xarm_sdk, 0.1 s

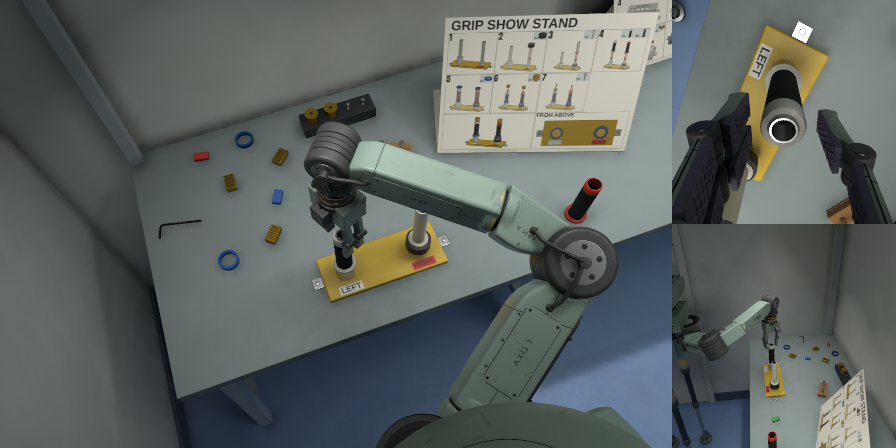R 647 -26 986, 0 1 -100, 90 43 0, 49. Base. Camera 186 81 1893, 47 -10 -88, -32 -95 -6
arm.set_servo_cartesian([646.9, -25.7, 985.8, 179.9, -0.6, 115.3])
arm.set_gripper_position(349)
base.move(0.0, 0.0, 0.0)

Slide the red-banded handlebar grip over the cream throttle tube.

arm.set_servo_cartesian([646.1, -32.9, 1027.8, 179.9, -0.6, 115.8])
base.move(0.2, 0.0, 0.0)
